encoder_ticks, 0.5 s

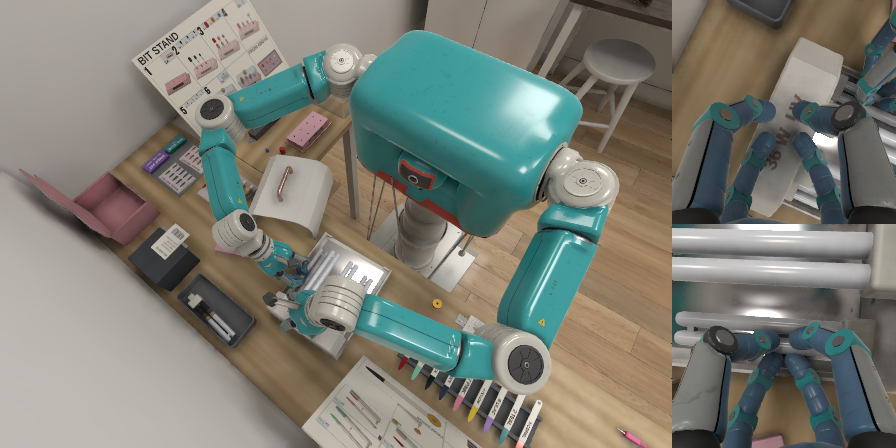R joints 75 50 -69 95 -71 67 -91, 455 -99 43, -17 49 -85, 78 -46 -43, 11, tips 0 -14 121, 14 0 122, 0 10 123, -11 0 123. L joints 77 28 -50 89 -110 79 -34, 534 -12 121, 26 -43 -87, -29 -89 35, 23, tips 0 18 123, 18 0 123, 0 -18 123, -19 0 123. Torso joints 333. Base. Camera 545 188 828, -29 -35 -89, -65 75 -9
2900,2620,1260,3132,1244,2809,1008,11,0,-14,121,14,0,122,0,10,123,-11,0,123,2921,2365,1480,3062,795,2950,1660,23,0,18,123,18,0,123,0,-18,123,-19,0,123,333,0,0,2048

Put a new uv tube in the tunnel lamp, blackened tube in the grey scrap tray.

2898,2632,1261,3153,1232,2797,1020,0,0,4,110,-17,0,99,0,-19,99,20,0,98,2908,2358,1467,3050,790,2944,1654,56,0,18,123,18,0,124,0,-52,128,-51,0,129,333,0,0,2048
